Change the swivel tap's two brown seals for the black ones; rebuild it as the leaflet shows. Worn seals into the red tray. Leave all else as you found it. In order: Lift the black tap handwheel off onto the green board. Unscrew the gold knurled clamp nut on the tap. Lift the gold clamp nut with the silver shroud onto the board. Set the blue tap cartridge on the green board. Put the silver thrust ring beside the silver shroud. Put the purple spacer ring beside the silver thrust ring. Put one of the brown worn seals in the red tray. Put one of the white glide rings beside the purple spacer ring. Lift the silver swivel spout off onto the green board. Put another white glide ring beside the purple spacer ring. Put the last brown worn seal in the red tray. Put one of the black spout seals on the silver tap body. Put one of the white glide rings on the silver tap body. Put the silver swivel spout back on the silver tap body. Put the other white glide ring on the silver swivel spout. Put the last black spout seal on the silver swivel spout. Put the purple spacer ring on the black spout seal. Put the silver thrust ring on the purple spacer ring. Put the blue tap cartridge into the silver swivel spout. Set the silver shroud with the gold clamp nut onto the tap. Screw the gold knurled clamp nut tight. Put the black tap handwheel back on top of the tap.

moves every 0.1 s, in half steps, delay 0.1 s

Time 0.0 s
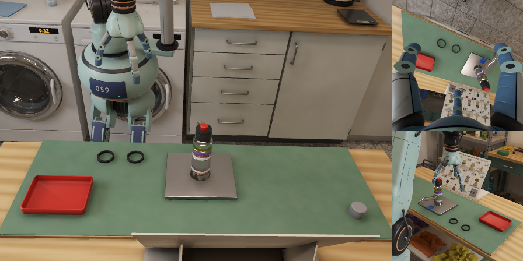C538 R462619464501600500599499486142t500418647i571541647m429541647e434529542

hold
B500501500
B501504501
B503509503
B505513504
B506517505
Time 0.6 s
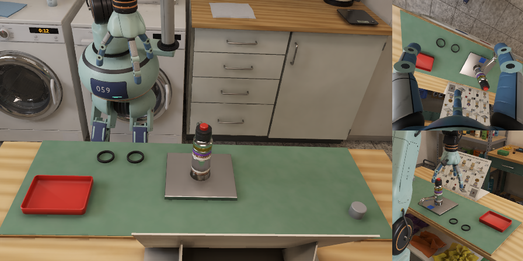C538 R464619463501600500599499487142t500418647i571541647m429541647e436529541

B506521506
B507525507
B509528508
B510530509
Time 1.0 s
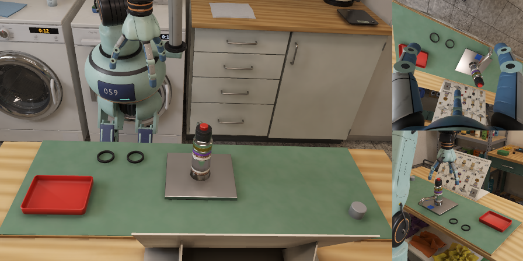C538 R475619460501600500599499489142t500418647i571541647m429541647e445529537

B510532510
B510534510
B511536511
B512537511
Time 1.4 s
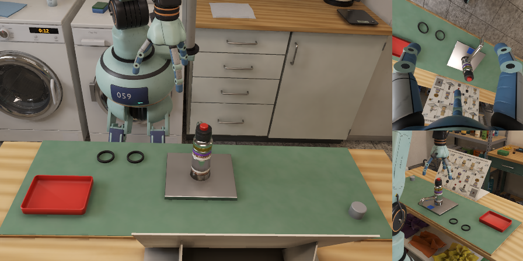C538 R491619455501600500600499492142t500418647i571541647m429541647e459529532

B512538511
B512538511
B511536511
B511535510
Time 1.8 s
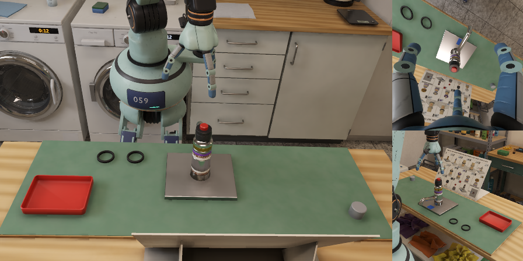C538 R511619450501600500600499495142t500418647i571541647m429541647e476529526

B511534510
B510532510
B509530509
B508527508
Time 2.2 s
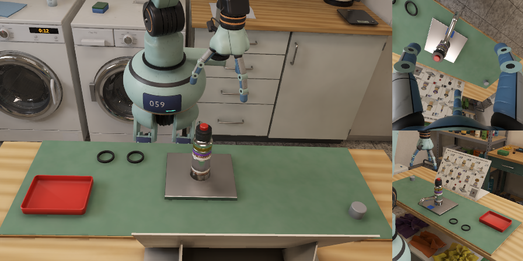C538 R529619446501600500600499498142t500418647i571541647m429541647e492529521

B507523506
B507520506
B506516505
B504512504
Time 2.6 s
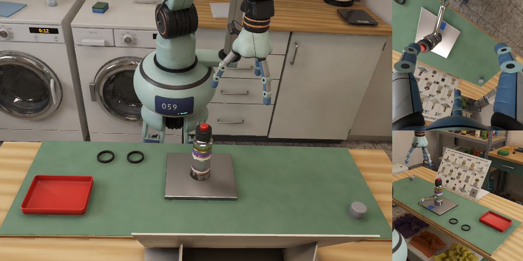C538 R542619444501600500600499500142t500418647i571541647m429541647e503529517

B502508502
hold
hold
hold
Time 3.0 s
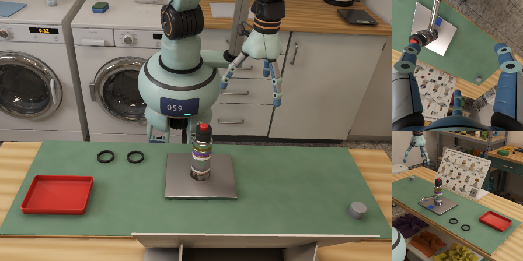C538 R547619443501600500600499501142t500418647i571541647m429541647e507529516

hold
hold
R489502494500506500500t500503500i497498500m503498500
R474504489500512500500t500512500i490494500m510494500
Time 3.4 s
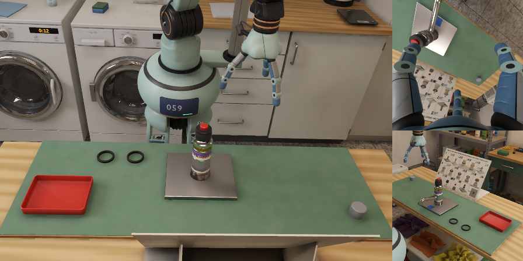C538 R546619443501600500600499501142t500418647i571541647m429541647e507529516

R456508481500520500500i490494500m510494500
R439512473500528500500t500510499i491495499m509495499
R430516470499532502500t500507499i491495499m509495499
R428518470501532503500t500506500i490495500m510495500
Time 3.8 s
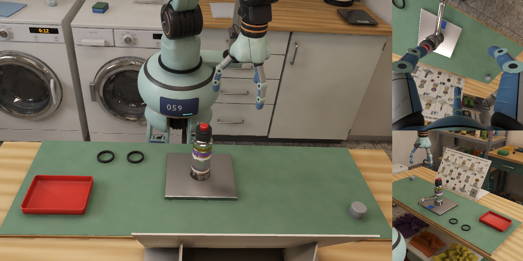C538 R537620439501600500599499486122t500430647i560534647m440534647e505529515

R432522471501532503500t500505500i489494500m511494500
R436528472499532502500t500506500i489494500m511494500
R452528480499526502500t500507500i490494500m510494500
R468526487500520500500t500508500i490494500m510494500
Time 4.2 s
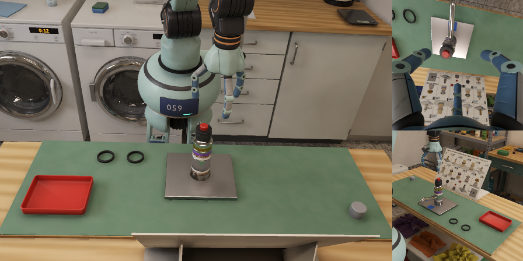C538 R522625432500600500593500462099t500438646i548528647m452528647e503530511

R484522492500512500500t500509500i490494500m510494500
R492516497499508502500t500509500i491495500m509495500
R496512499t500509500i496497500m504497500
R500508500498502499500t500512500i497498500m503498500
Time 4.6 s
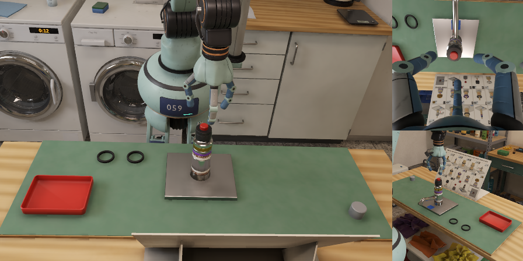C538 R517630431500600501588500452074t500449646i536521647m464521647e502531508

R500504500498502499500t500501500
Rt500506499i488493497m512493497
Rt500505500i499500500m501500500
Rt500505500
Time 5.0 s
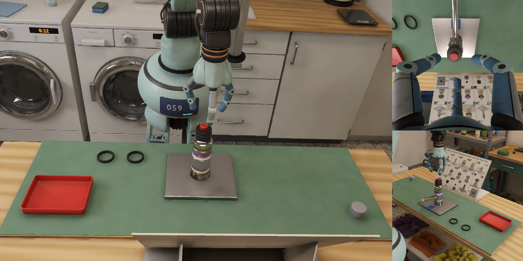C538 R517631431500600500587500451062t500456646i532518646m468518646e502531508

R500502500i501501500m499501500
R496514501t500501500i502501500m498501500
R492528504
R492546504i502501501m498501501
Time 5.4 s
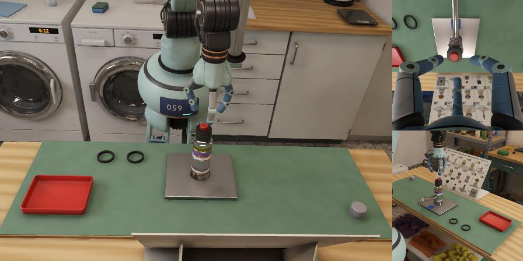C538 R516633431500600500587500451058t500461646i531518646m469518646e502532508

R493558502
R496558501
R498550499
R500534500500500500500
